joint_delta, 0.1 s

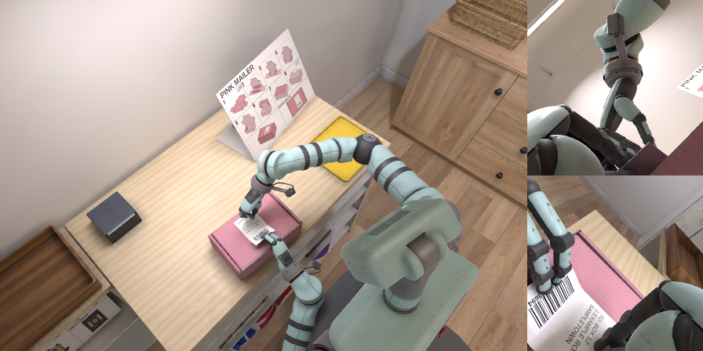R joints 77 41 -57 95 111 -75 2, 498 -2 112, -1 -1 -100, 12 99 -1, 0, tips 12 34 104, 18 40 105, 3 42 105. L joints 12 14 -55 123 -62 -66 89, 420 14 102, 90 -8 -42, -42 3 -91, 0, tips 12 -37 103, 17 -45 104, 3 -46 104. Torso joints 212. Base. Camera 102 321 1131, 39 -37 -84, -71 -71 -2

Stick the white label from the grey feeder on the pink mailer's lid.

R483480493489467519491500t501504499i500498500m500500500 L500501500500501500500500t500492497i500507497m500503498 B500500500
